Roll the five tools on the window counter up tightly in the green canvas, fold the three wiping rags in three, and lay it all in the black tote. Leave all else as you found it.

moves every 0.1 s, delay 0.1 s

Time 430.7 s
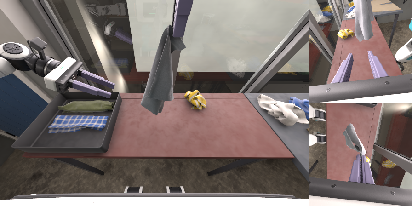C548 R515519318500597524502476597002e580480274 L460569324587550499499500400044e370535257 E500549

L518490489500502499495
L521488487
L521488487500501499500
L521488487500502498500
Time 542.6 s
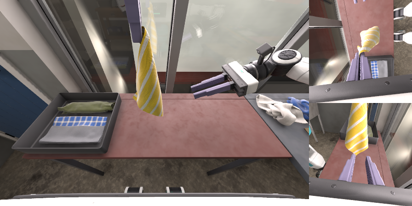C548 R540571323411546501501500600030e632535255 L491523321500598521499521402002e426485281 E500549

hold
hold
hold
hold
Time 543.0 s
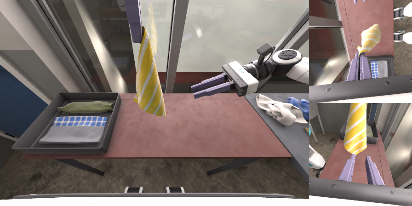C548 R540571323411546501501500600030e632535255 L491523321500598521499521402002e426485281 E500549

hold
hold
hold
hold
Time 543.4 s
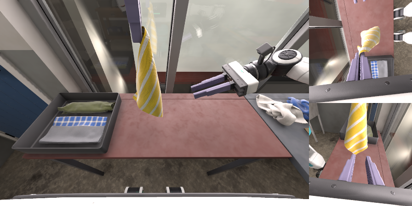C548 R540571323411546501501500600030e632535255 L491523321500598521499521402002e426485281 E500549

hold
hold
hold
hold
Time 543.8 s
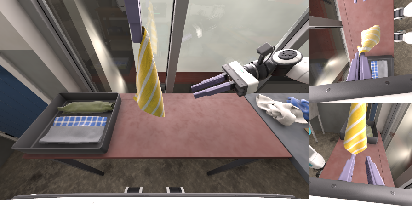C548 R540571323411546501501500600030e632535255 L491523321500598521499521402002e426485281 E500549

hold
hold
hold
hold
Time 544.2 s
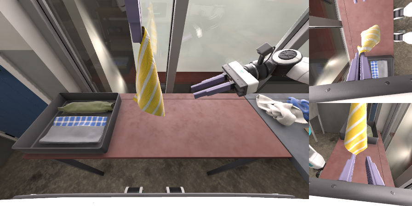C548 R540571323411546501501500600030e632535255 L491523321500598521499521402002e426485281 E500549

hold
hold
hold
hold
